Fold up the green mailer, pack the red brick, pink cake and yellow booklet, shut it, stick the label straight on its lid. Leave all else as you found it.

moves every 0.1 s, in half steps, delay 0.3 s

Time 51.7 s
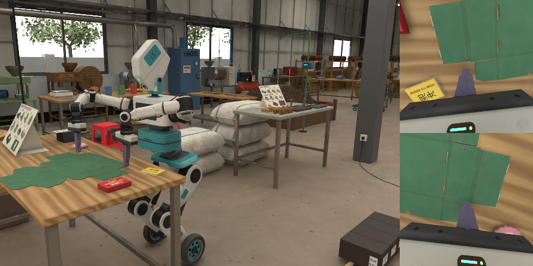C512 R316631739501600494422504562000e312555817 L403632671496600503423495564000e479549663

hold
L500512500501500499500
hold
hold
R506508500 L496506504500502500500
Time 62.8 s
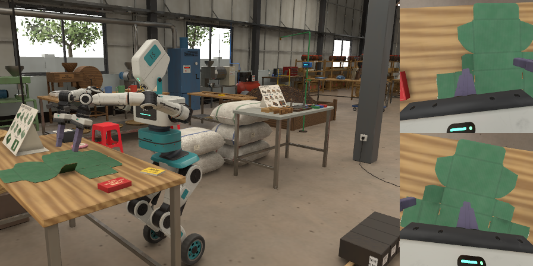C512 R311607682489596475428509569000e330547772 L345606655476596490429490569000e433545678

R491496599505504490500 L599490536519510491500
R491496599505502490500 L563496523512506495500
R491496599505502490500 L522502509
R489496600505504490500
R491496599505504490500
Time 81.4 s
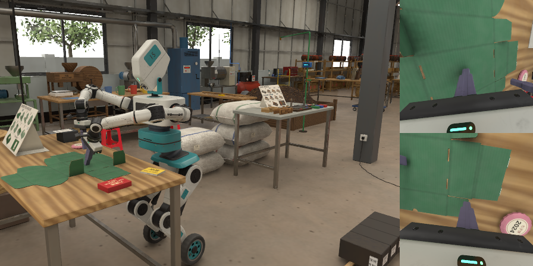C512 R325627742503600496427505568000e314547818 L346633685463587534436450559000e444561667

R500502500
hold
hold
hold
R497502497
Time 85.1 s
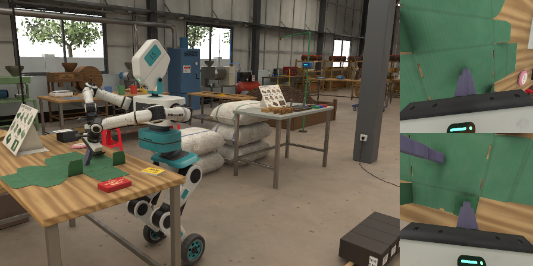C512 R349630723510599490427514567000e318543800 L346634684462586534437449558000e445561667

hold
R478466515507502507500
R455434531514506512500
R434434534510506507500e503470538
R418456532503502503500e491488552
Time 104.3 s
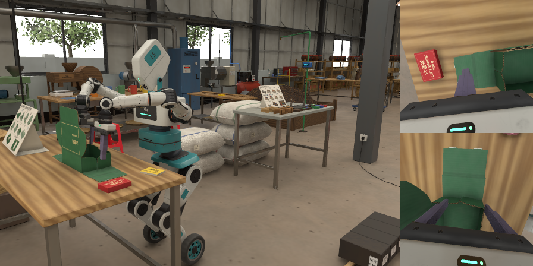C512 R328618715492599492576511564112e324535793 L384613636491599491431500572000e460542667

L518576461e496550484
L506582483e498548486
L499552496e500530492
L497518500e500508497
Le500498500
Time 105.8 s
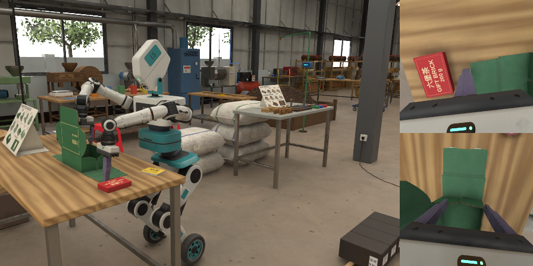C512 R328618715492599492576511564112e324535793 L390635623492599492431500572000e460556663

L488466511
L484458515
L479456519
L475458523
L472460529
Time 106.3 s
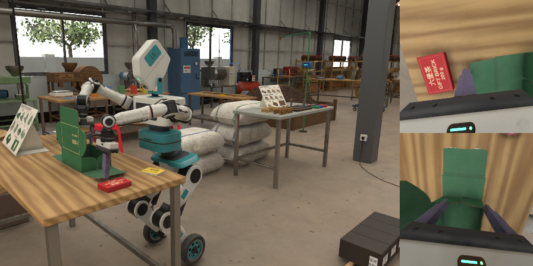C512 R328618715492599492576511564112e324535793 L389630623493599492430501572000e460554663

L468466533504502504516
L466484531511502515500
L468506530519500526532
L469532526521500532500
L475540518514498533500
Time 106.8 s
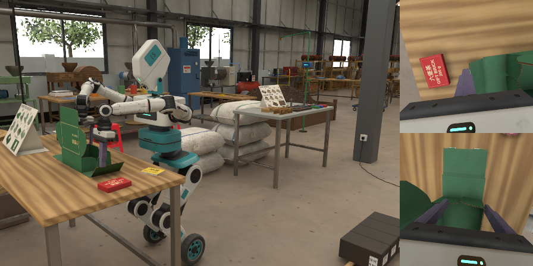C512 R328617715492599492576511564112e324535793 L384618629491599493431499572000e458549665

L484540509503496527500
L488538505494494520500
L490538501490494515500e531506495
L491536503491496511500
L491524505
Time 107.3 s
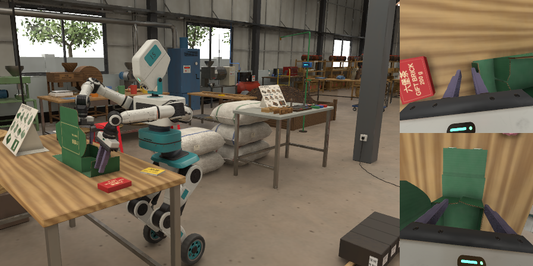C512 R328617715492599492577511564111e324535793 L378625634466594503433474570032e470556661

L490510510
L488490511499502499500
L487470512497502497500
L481454518494500500500
L476450525493498501500
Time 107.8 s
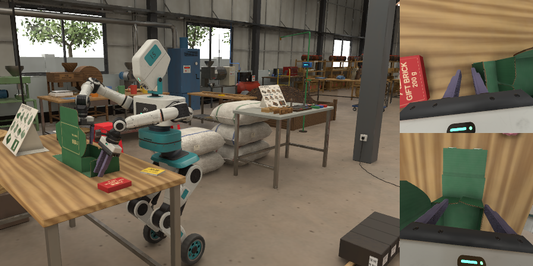C512 R328617715492599493576511564111e324535793 L377630634458591495433473569031e475557661

L471450530493498504500
R504522507509500492500 L465456536493498504500
L459466541491498505500
L456476544491498508500e480474511
L455488545493498510500e480478511
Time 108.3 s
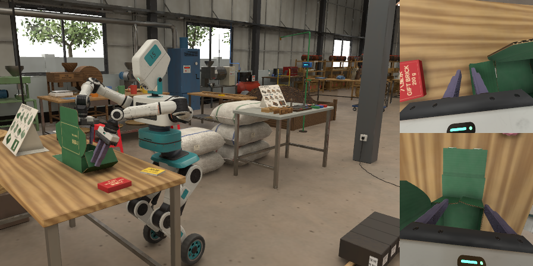C512 R328617715492599493576511564111e324535793 L372619639457590490433476570032e474551662

L457498542494498508500e477484508
L472506526e483492505
L488510508500500500500
hold
hold
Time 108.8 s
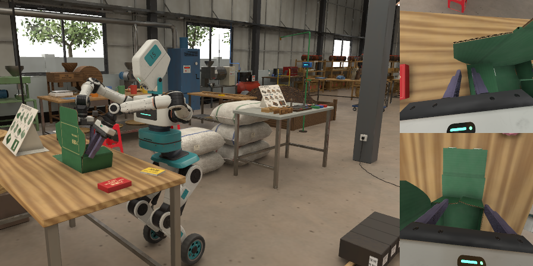C512 R328617715492599493577511563111e324535793 L361612651450584481433476570032e469545665

R507522507509498492503
R508520509 L496512501
L490514507500502500500
L483518511499500501500
R504522507 L483522511496498504500
L483524511494498505500
L481526515490498504500
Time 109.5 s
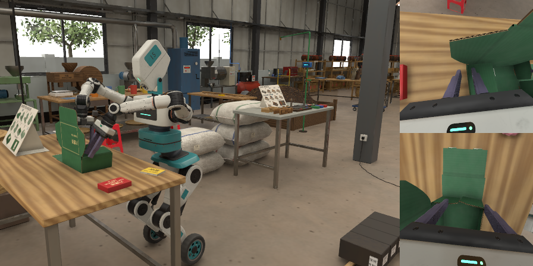C512 R328617715493599493576510564115e324535793 L360612652449584481434475570032e468544665

L480528516484496501500
L487534509477494499500
L496536498472494502500
L496540496470496503500
L496544493472496502495
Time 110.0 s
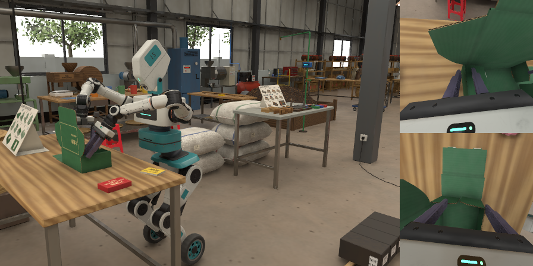C512 R328617716493599493576510564115e324535793 L356613656444579475434476571033e465543666

L496542490470498500500e457516504
L499540487472498499488
L503534489482498501500
L508532488493498501490
L508530488500500497490
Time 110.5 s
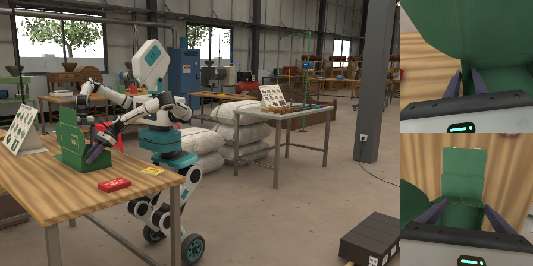C512 R328617716493599493576510564115e324535793 L354622657443568454432492573032e456545667

L502522490502500496492
L502516493
L500514494
L500512494
L499512496503498497497
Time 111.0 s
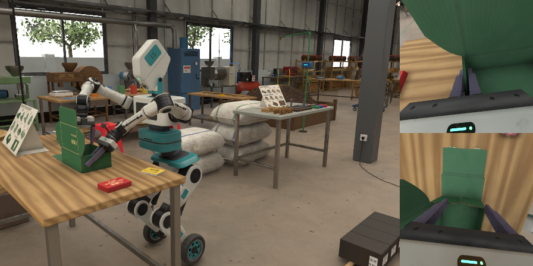C512 R328617716493599493576510564115e324535793 L355626656441560446432500573012e454548667

hold
hold
hold
hold
hold
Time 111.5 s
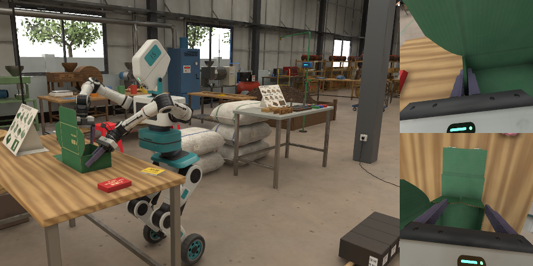C512 R328617716493599493576510564115e324535793 L355626655442561446431499573010e454548667

hold
hold
hold
L499510496500500497496
R504520507 L499514496500500497508
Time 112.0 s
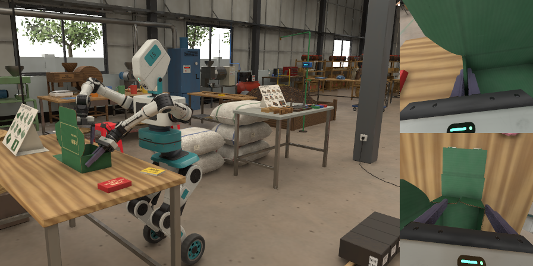C512 R328617716493599493576510564115e324535793 L355626655442561446431499573009e454548667

R504516507 L499526496
R504514507 L499540496
L500552494
R501514504 L502556493
L503554492
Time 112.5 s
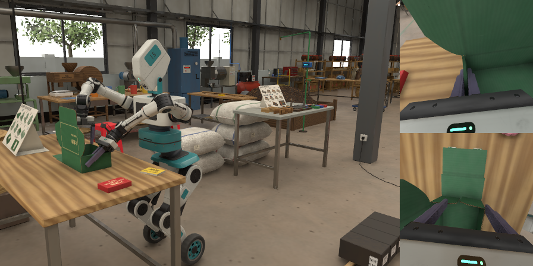C512 R328617716493599493576510564115e324535793 L355626655442560445431500573009e454548667

L502552490
L502550490
hold
hold
hold
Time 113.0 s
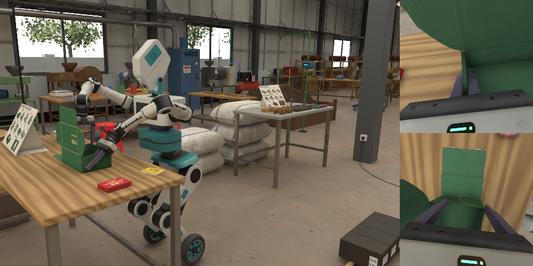C512 R329617716494600494576509564115e324535793 L355630656444564448432500573009e453549667

hold
L502546487
L502548487
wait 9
L503550486
L503552486
hold
hold
hold
hold
hold
hold
L505552485
hold
hold
hold
hold
hold
hold
L506558486
L508562488
hold
L515564489
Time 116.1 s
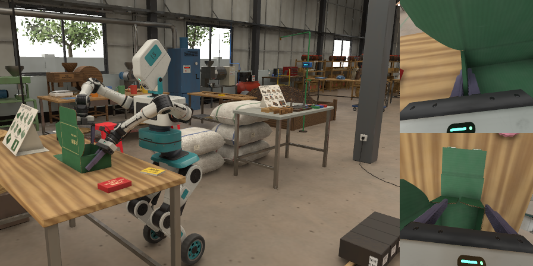C512 R329617716494600494576508564115e324535793 L355631656444564448432500574009e453549666

hold
R499516499
hold
hold
hold
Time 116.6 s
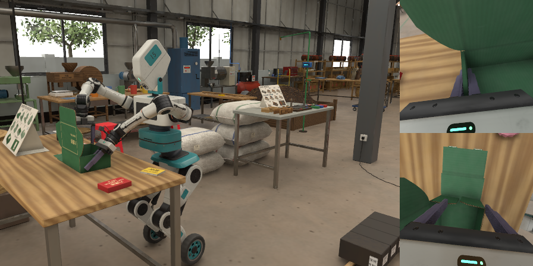C512 R329617717494600494576508564114e324535793 L354630655442563448434501575010e453550666

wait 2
R491480503506492497460 L514550492498494504500
R483448508506482497460 L510534493500496503500
R464450514504460502460e499488523 L503516494497498503500
R445472524504440507460 L494498497491502503500e496500501
R441486528504432507460 L495496494
R440490526504430507460 L497496494
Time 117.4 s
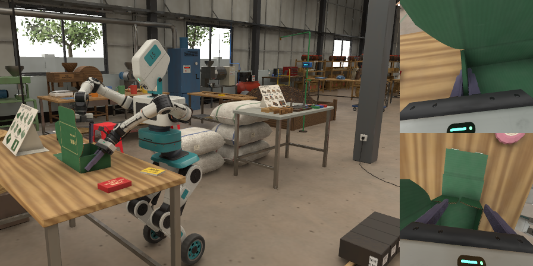C512 R327612718495600496572506569100e324534794 L355631655444566450433499574010e453549666

R438500525504430510462 L506500495494496503500
R437510523504430510500 L513502493496492501500
R437518523502430511500e483520532 L517504495497490503500
R437520520502430511500e485520531 L517502495497490503500
R438524519502430511500e485524528 L519504496496490501500
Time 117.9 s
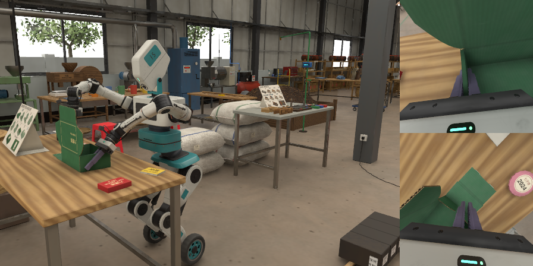C512 R311607724491599494517508598000e320537803 L355630656443564449433500574010e453548667

R436526516502430511500 L516504496496490501500
R434530517502430511500 L510512496
R436536513504436507500 L503516494
R442546511512460495500 L502518496
R447556508522486482500
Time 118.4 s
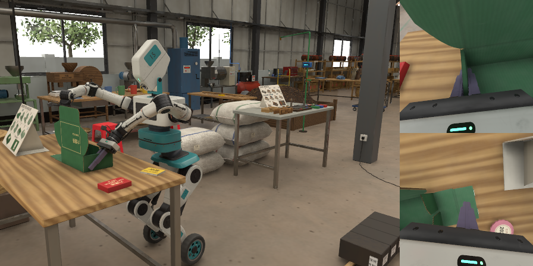C512 R294612730486598488451504587000e315544812 L359630656448565444427500569009e453548667

R463570504523498481500
R482588498513500488500
R493572496504500496500
R497532497
hold
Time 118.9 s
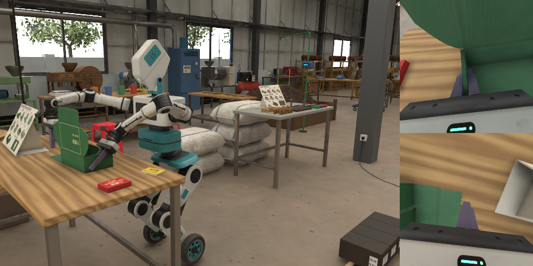C512 R279626733498600497427500568000e314554802 L359631656449566445427500568009e453548667

R499502499501500501500
hold
hold
R503502497 L504512496493498504500
R509504492500502500500
